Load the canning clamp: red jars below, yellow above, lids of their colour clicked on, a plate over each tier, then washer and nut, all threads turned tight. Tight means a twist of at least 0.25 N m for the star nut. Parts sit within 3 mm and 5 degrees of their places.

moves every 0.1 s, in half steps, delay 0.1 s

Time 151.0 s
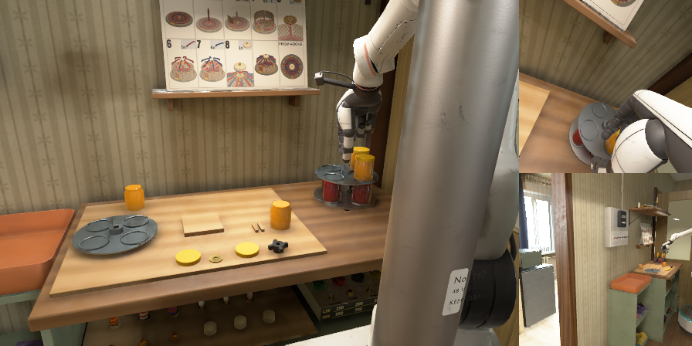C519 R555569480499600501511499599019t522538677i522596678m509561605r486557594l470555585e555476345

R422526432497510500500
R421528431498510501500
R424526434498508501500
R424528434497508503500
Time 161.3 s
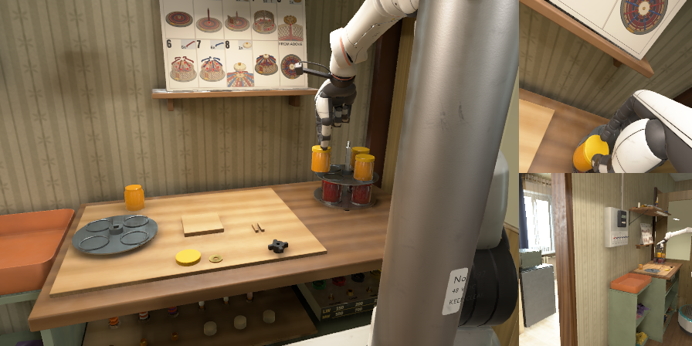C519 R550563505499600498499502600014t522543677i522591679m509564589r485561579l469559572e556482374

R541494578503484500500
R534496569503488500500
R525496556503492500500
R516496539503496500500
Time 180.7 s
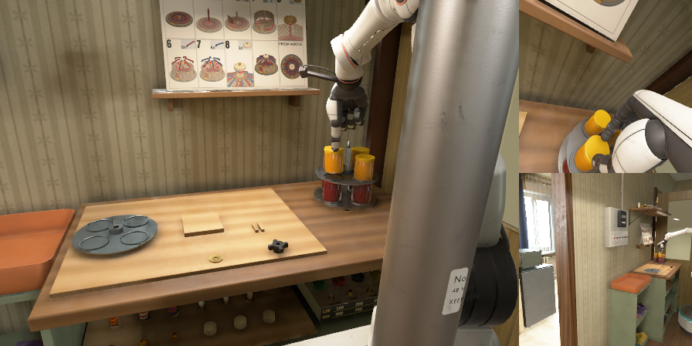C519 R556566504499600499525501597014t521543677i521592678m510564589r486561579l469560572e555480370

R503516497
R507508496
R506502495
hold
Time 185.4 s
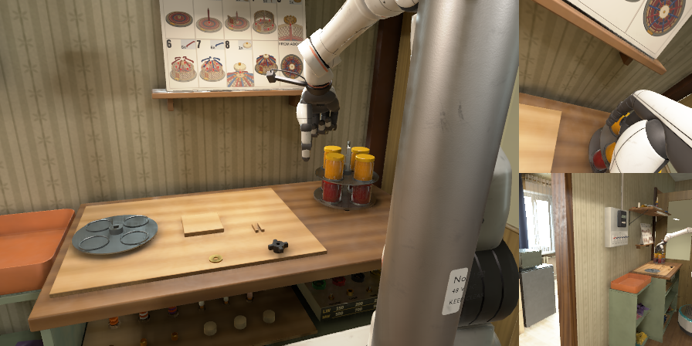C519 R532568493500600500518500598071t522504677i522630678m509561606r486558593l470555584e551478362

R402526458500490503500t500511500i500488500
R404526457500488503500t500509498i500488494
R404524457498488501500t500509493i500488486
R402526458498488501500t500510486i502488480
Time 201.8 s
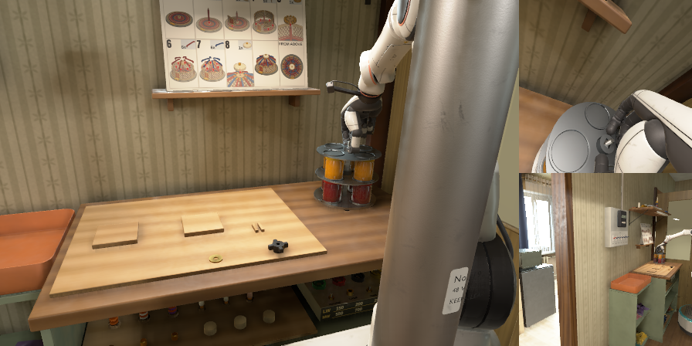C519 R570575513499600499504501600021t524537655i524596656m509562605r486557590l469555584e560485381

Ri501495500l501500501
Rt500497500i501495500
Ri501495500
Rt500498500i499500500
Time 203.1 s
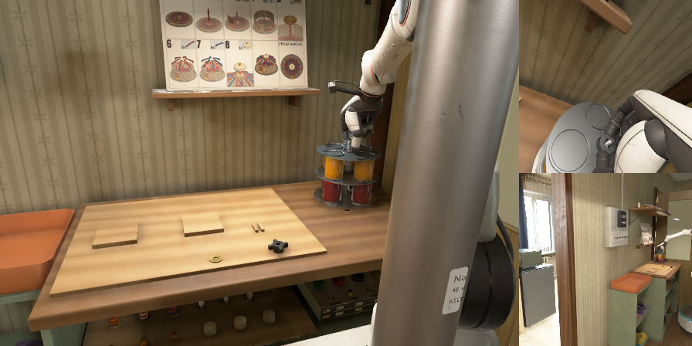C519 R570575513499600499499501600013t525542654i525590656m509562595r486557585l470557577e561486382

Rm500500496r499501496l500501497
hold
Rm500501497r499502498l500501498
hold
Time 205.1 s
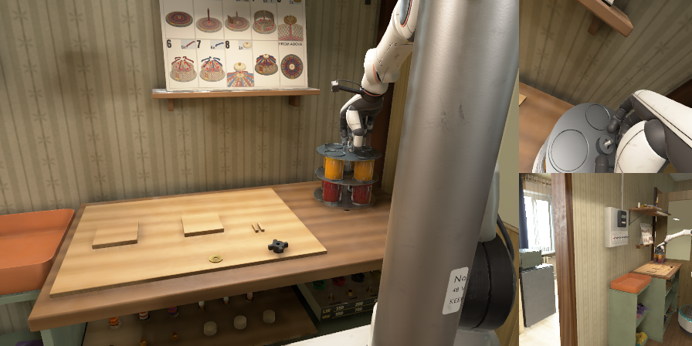C519 R569573513499600499496501600025t524535655i523601657m509562605r486557593l470556583e561485381

R471468485500488500500t501509498i502491497
R451478474500478500500t500496501i500501501m500500502r500500502l500500502
R430490463500470500500r500500503l500500503
R419498456500466500500i499504502r500500503
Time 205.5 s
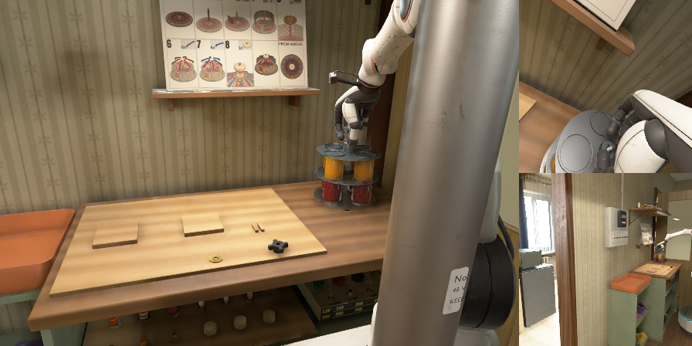C519 R561568510499600499484500599019t524539654i524596655m509561603r486557592l470556583e559483377

R418504455500466500500l500499501
R417508450498464501500
R420512448500464503500
R421520446500464503500
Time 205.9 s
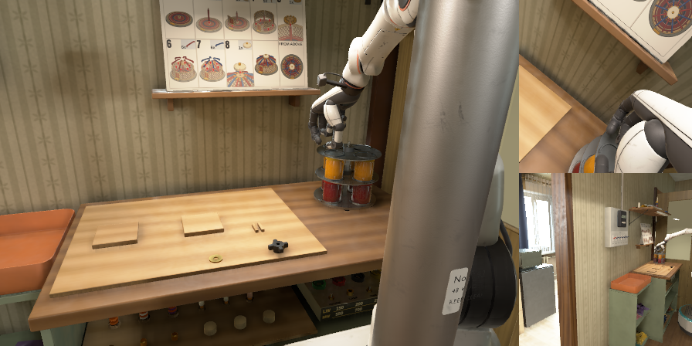C519 R543569500500600500459500591025t524534655i524598656m509562605r486557593l469555584e556481371

R423528445498464501500
R424532444497462503500
R427532441497462503500
R429532440500464503500
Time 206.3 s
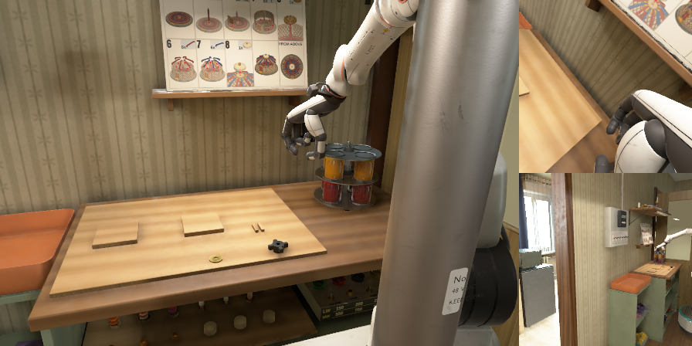C519 R527575488500600500435500576025t524534655i524598656m509562605r486557593l469555584e554480368

R430532439500464503500
R432532434498464501500
R435532435497464503500
R438534432497464503500
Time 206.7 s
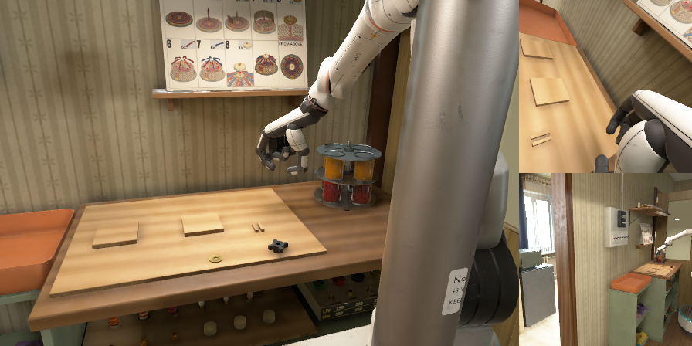C519 R512582475500600500417500556025t524534655i524598656m509562605r486557593l469555584e552479365

R440532431498464501500
R441532429498464501500
R443532428498464501500
R446532425498464501500
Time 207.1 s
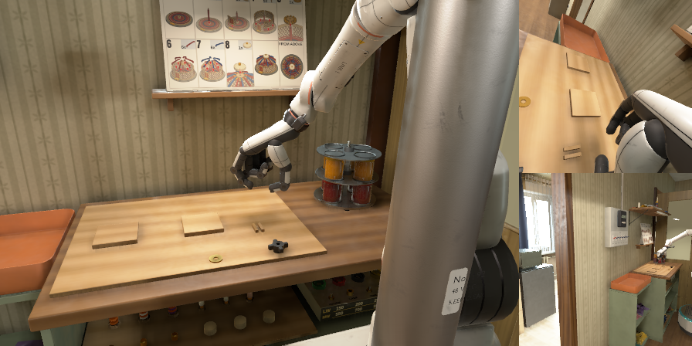C519 R498590460500600500405500531025t524534655i524598656m509562605r486557593l469555584e550479364

R446532423497464503500
R449532423497466503500
R450532419498464501500
R452532417498464501500
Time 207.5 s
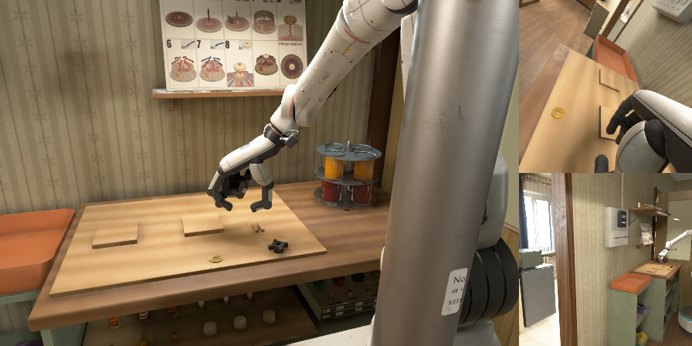C519 R486597443500600500400500504025t524534655i524598656m509562605r486557593l469555584e547479363

R456532419498466501500
R459530419498466501500
R466524431498472501500
R478516450496480501500
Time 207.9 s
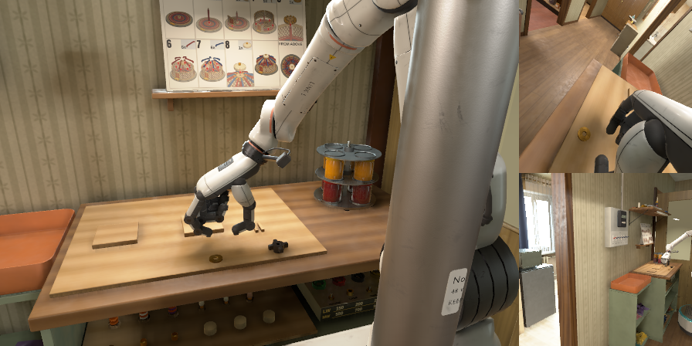C519 R477603426500600501402500479025t524534655i524598656m509562605r486557593l469555584e544479363

R488510471496488501500
R496504490498496501500
hold
R503498500
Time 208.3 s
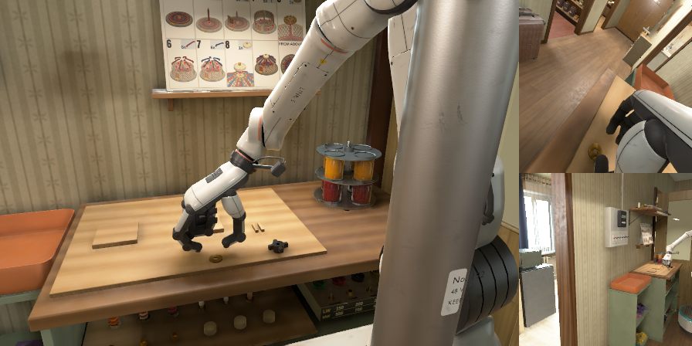C519 R474606421500600500404500471025t524534655i524598656m509562605r486557593l469555584e543479363

hold
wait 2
R503500500
hold
hold
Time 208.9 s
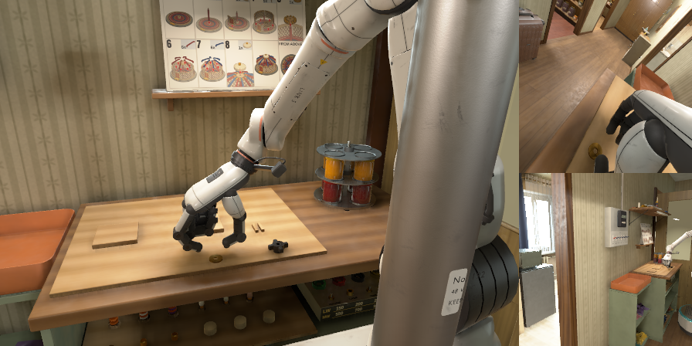C519 R474606421500600499404500472025t524534655i524598656m509562605r486557593l469555584e543479363

hold
R507508499
R511518498500498500500
R510522496
R506520498
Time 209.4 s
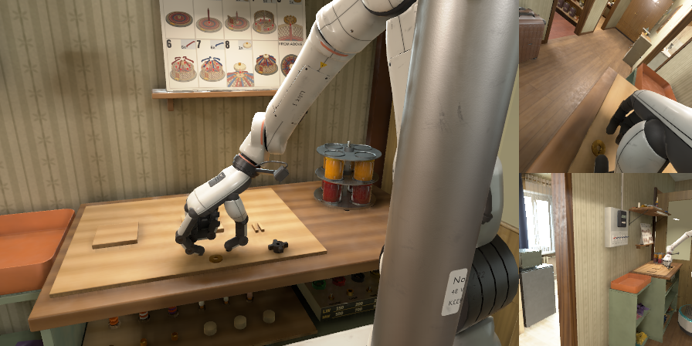C519 R476609421500600499404500471025t524534655i524598656m509562605r486557593l469555584e543480365

R504516499
R502512499
R502506499501500502500
hold
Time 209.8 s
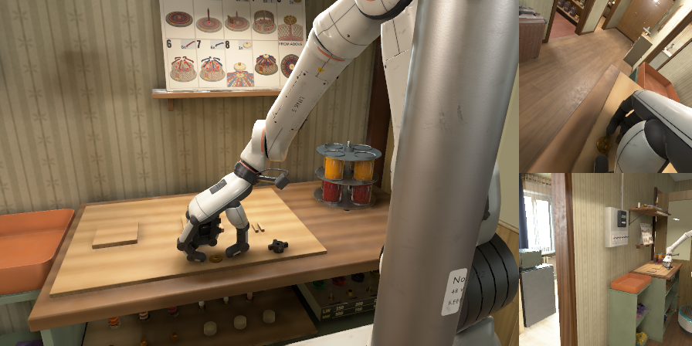C519 R476612421500600499404499471025t524534655i524598656m509562605r486557593l469555584e542480367

hold
hold
Rt501507500i501495500
hold
Ri500495500
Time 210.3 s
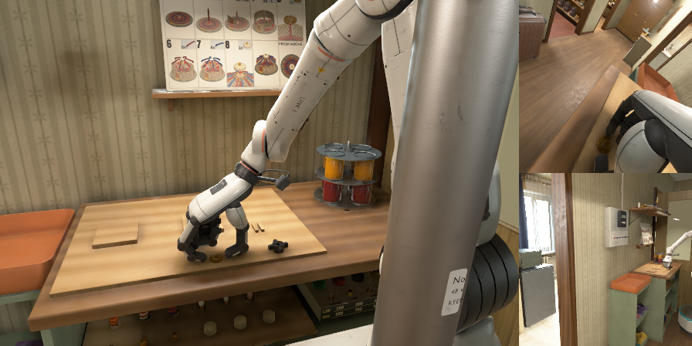C519 R476612421499600500404499471018t524539655i524594656m509562605r486557593l469555584e542480366

Rt500502500i500496501
Ri500496501
Rt500501500i501495500
Rt500503500i501495500
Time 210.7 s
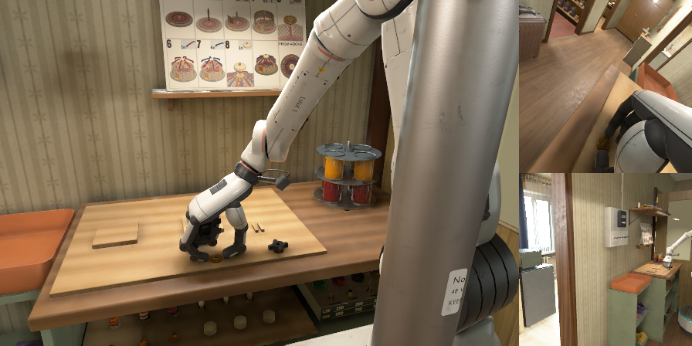C519 R476612421499600500404499471013t525542655i525590657m509562605r486557593l469555584e542480366

Rt500503500i501495500
Rt500504500i500495500
Rt500500499i500499499
Rt500502498i500497498m500500498r500501498l501501499
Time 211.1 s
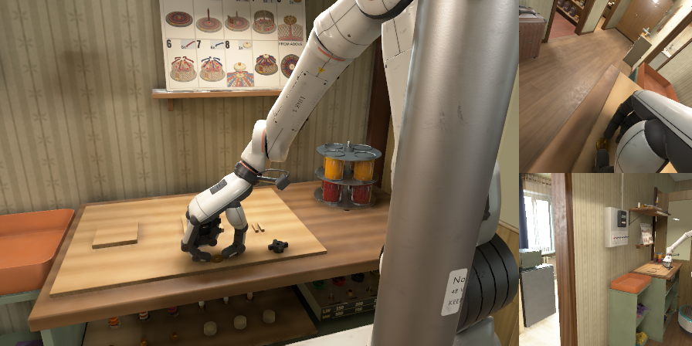C519 R476612421499600500404499471010t525543655i525587657m509562605r486557593l469555584e542480366

Rt500505497i501495497m500499495r500500496l501501496
Rr500500496
R502496499t500506498m500500495r500500496l501501496
R502492499t500504499i500497499m500500495r500500496l501501497
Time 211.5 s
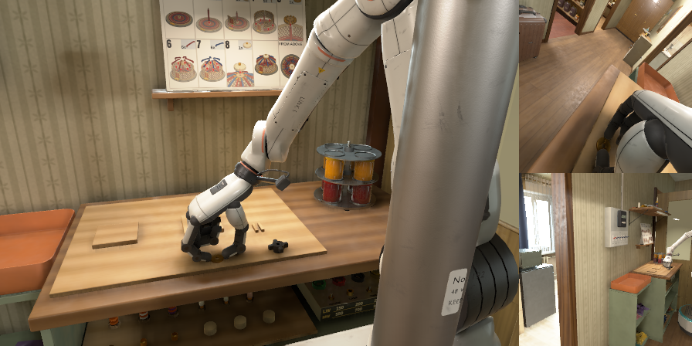C519 R476612421499600500404499471010t525543654i525586656m509561599r486557589l470556580e542480366

R502486499t500503499r500501496l500501497
R507480505500502500500m500501497l500501497
R513472512500504500500r499502498
R528462529500510500500
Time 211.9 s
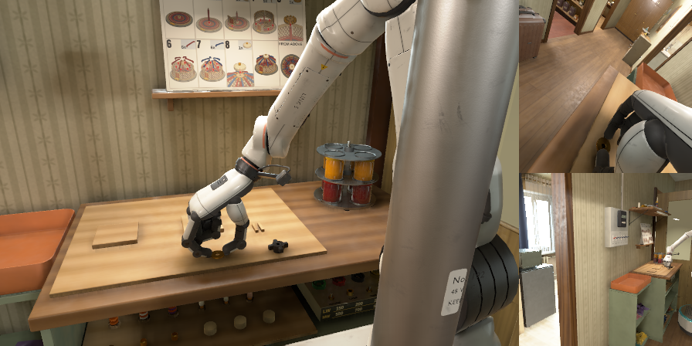C519 R477608422499600500404499472010t525543655i525587656m509562595r486558585l470558576e544480364

R548458551500516500500
R563460567500522500500
R569460573499524498500t500504499
R573458577499526498500i501496499m500501499r500501498l500500499
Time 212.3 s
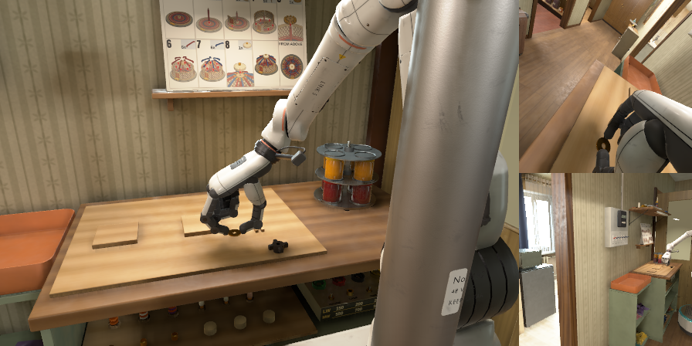C519 R489599435499600500401499487010t525543655i525587656m509562595r486559584l470558576e548479363

R571460576500526497500t500505498i501495498m500501497r500501497l500501498
R570462574502524499500m500501496r500501497l500501497
R571458576502524499500t500506498i501494498r500501497
R570460577500526497500i501494497m500501498r500502498
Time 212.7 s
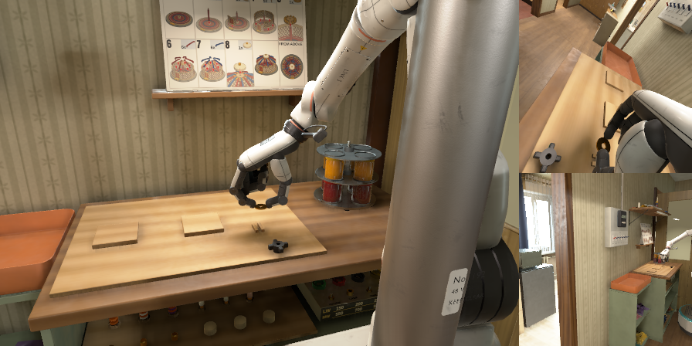C519 R502591450498600500400498504011t525543655i525587657m509563591r486560581l469559574e551479364

R570460577500526497500
R571460576502526499500m500500499l500500499
R570460574502524499500
R570458577502524499500
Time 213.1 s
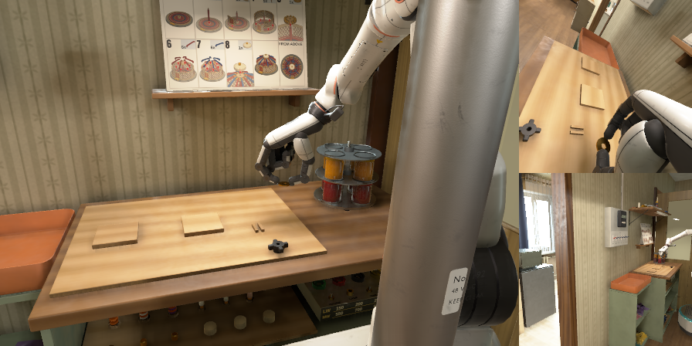C519 R519582469498600499403498525011t524543655i525586657m509564590r486561580l468559572e555481370

R570460577502526499500
R570460574502526499500
R570458574502526499500
R570460577502526499500
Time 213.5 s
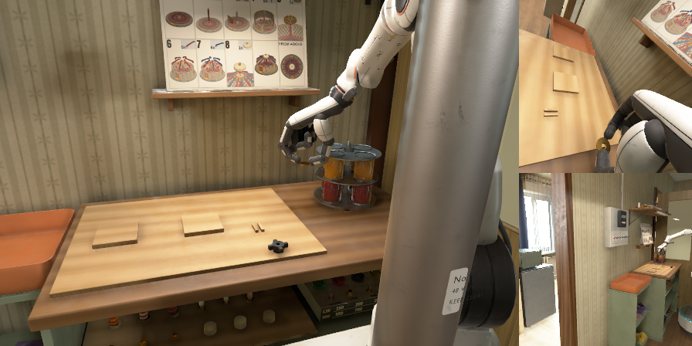C519 R534573486498600499410499543011t524543655i525586657m509564589r486561580l468559572e558484377

R570462577503526497500
R570466574503524497500
R567468574502524499500
R567472574502526499500
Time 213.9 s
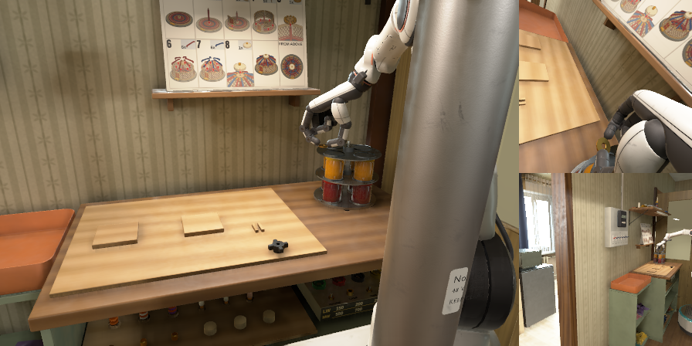C519 R550565503498600499419499559011t524543655i525586657m509564589r486561580l468559572e563489387

R570476577503526497500
R569482576504526499500
R569490576503526500500
R557496562502520499500
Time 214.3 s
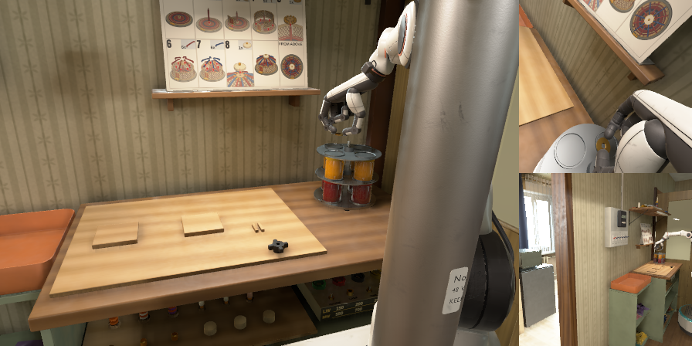C519 R565561519498600499432500574011t524543655i525586657m509564589r486561580l468559572e569498399

R542500545503516497500
R521500524
R505498509
R498498501i501495498r499500499
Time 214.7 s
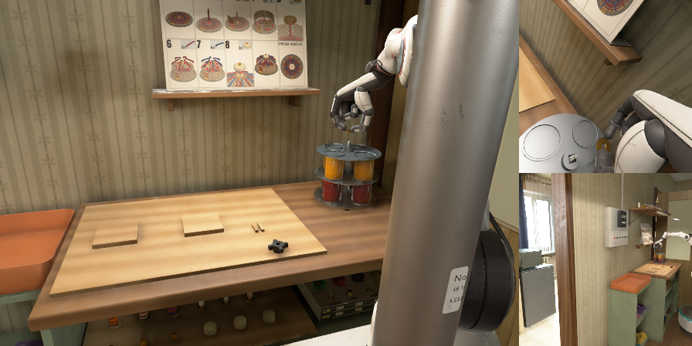C519 R571562526499600499438500578011t524543655i525586657m509564589r486561580l468559572e571504404

R497498500502502499500t500504498i500497498r499500500
Rt500503499i500497499m500499502r500499502l501500502
Rm500499504r500499503l502499503
Rr500499503
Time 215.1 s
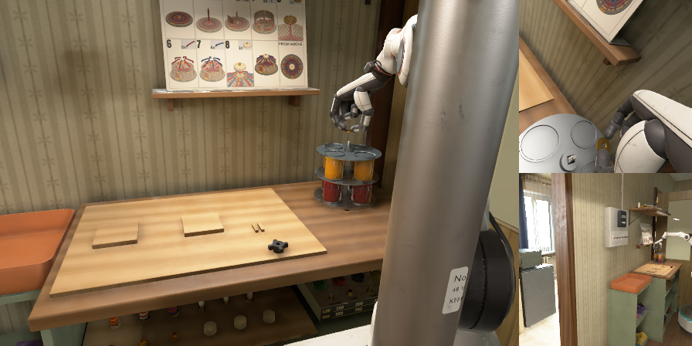C519 R571562527499600500439500579011t524543655i525586657m509563591r486560582l469559574e571503404

Rm500500503r500499502l501499502
hold
R496496495
hold
hold
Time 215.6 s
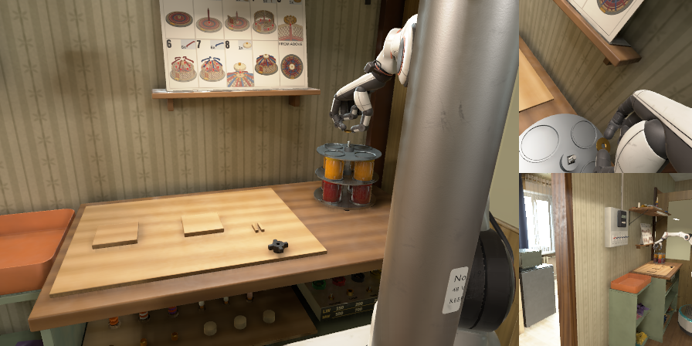C519 R571561526499600500439500579011t524543655i525586657m509563594r486559584l469557576e570503403

hold
R497500481
R494504463
R492504446
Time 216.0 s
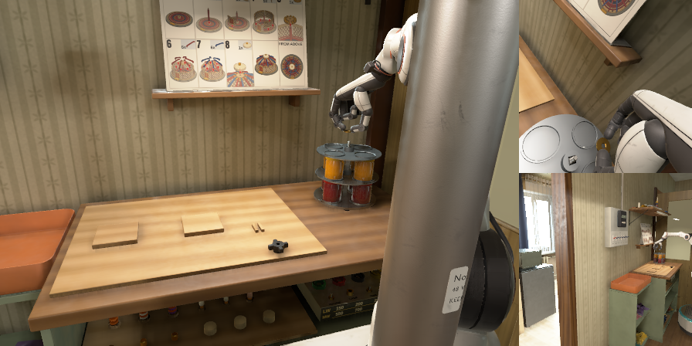C519 R570562524499600500439500579011t524543655i525586657m509563594r486559584l469557576e570499399

R493508443500498500500
R494514460
R499518480498500501500t501504498i501496498
R499518493m500500498r500500498l500501499
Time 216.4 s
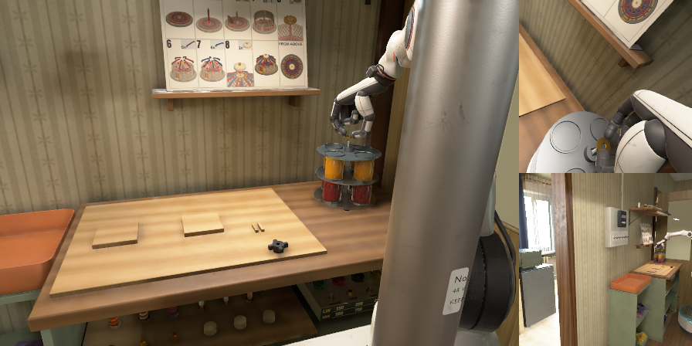C519 R569564515499600501438499579011t524543655i525586657m509563594r486559584l469557576e568493392

R500516497t500503499i501497499r500500499
R500514497m500500499l501500500
R500512497m500500501r500500501
R499512498i500497498m500500502l501499501
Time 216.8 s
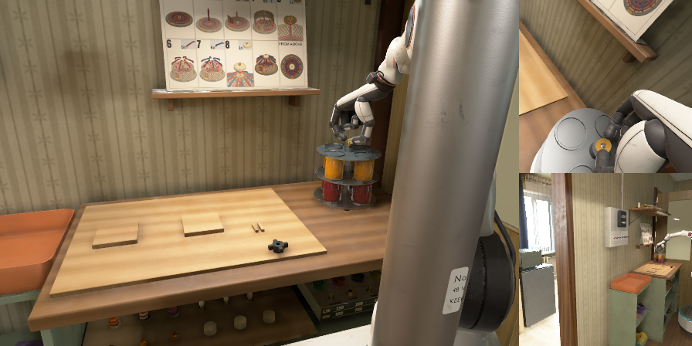C519 R569568514499600500438499579011t524543655i525587657m509563593r486560583l469558575e568493392

R499510498
R500506497
hold
hold
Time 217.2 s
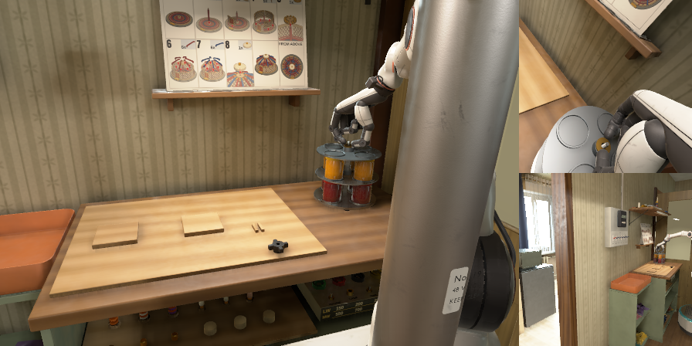C519 R569571514499600500438499579011t524543655i525586656m509563594r486559584l469557576e568493393

hold
Rt500502499
Rt500501500i500499500
Rt500499500i500501500
Rt500498500i500502500
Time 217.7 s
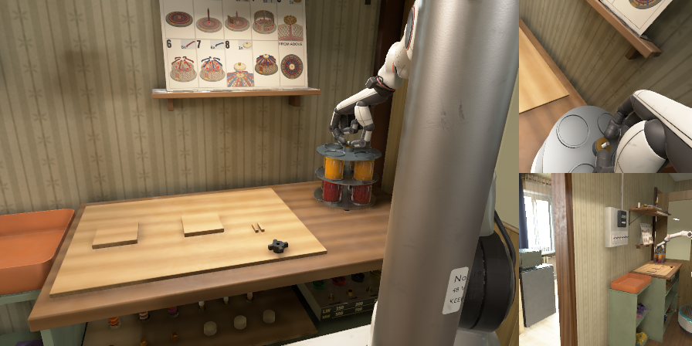C519 R569571514499600500438499579011t524543655i525586657m509563594r486559584l469557576e568493393

Rt500497500i500503500
Rt500494500i499508500m500499505r500498504l500499502
Rt499493500i498510500m500499507r500497505
Ri499508500m500499508r500497505l500499502
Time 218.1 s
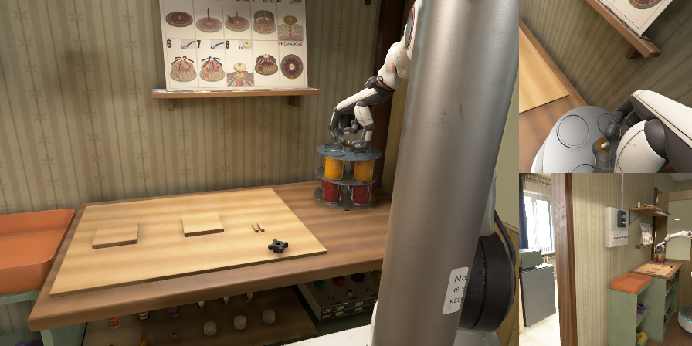C519 R569571514499600500438499579016t524539655i525590657m509562596r486559585l469557576e568493393

Rm499500505r500499504l501500502
Rm499500503r500500503l501500502
Rm500500502r500500503l501500502
Rr500500502l500500502
